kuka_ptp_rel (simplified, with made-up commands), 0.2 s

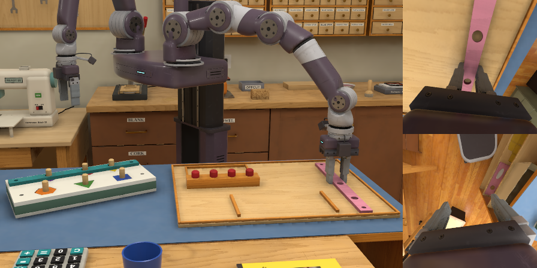R joints -12 9 42 115 0 14 12, 322 -132 167, 0 0 -100, 0 100 0, 94. L joints 110 76 12 52 0 41 -52, -122 676 21, 0 0 -100, -85 53 0, 29. Torso joints 852. Base. Camera 925 1455 501, -57 -77 -27, -80 60 0

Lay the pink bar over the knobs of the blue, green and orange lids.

L: PTP_REL {A1 -0.01, A2 -0.76, A3 -0.06, A4 0.40, A5 0.10, A6 0.56, A7 -0.04}
L: GRIP(19.0)
